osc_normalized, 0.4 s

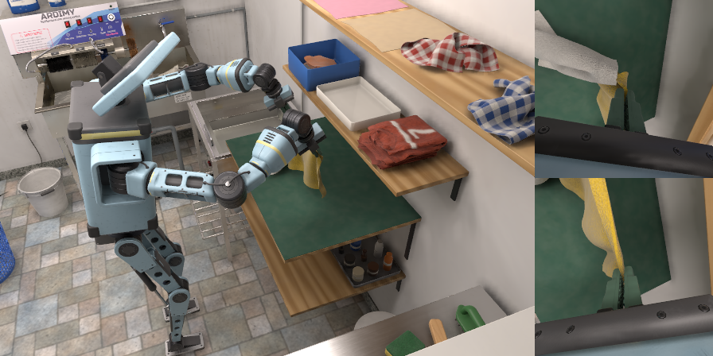R 661 -238 1152, 46 21 -86, 89 0 47, 4. L 658 36 1151, 45 -12 -89, 85 -25 46, 3. Base. Camera 154 -1411 2092, 20 75 -64, 95 -30 -5

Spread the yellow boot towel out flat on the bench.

[0.000, 0.000, 0.000, 0.000, 0.000, 0.000, 1.00, 0.000, 0.000, 0.000, 0.000, 0.000, 0.000, 1.00, 0.000, 0.000, 0.000]
